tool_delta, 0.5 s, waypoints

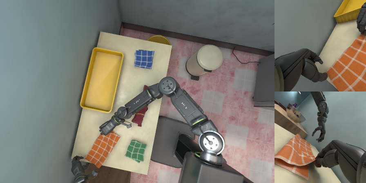R -204 959 -183, -45 80 -39, -61 -60 -52, 0, tips 11 36 104, 17 41 105, 4 41 106, -11 38 102, -23 40 91. L -313 924 -340, 6 100 -1, 76 -5 -65, 40, tips 13 -19 105, 17 -60 105, 3 -83 105, -11 -84 102, -23 -82 89. Base. Camera 995, 0 100 8, 100 0 0

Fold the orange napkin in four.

R518515475500500500500t505529484i499485492m500489494r500500500 L500500500500500500499t500500500i500500499m500500500r500500500l499499499 B500500500
